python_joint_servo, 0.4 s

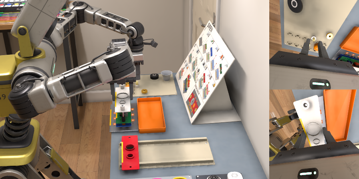R joints 108 0 -103 95 -73 77 5, 348 81 88, 0 0 -100, 100 -6 0, 57. L joints 110 64 -116 105 -83 81 -139, 425 319 60, 0 0 -100, 5 -100 0, 28. Torso joints 371. Base. Camera 306 -1413 912, 5 88 -47, 100 -8 -5
right.servo_j([1.883, -0.008, -1.789, 1.653, -1.270, 1.337, 0.079])
right.gripper.move(0.057)
left.servo_j([1.921, 1.116, -2.018, 1.834, -1.454, 1.405, -2.421])
left.gripper.move(0.028)
torso.move(0.371)
base.move(0.000, 0.000, 0.000)

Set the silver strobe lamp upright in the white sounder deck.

right.servo_j([1.865, -0.012, -1.806, 1.656, -1.290, 1.318, 0.087])
right.gripper.move(0.050)
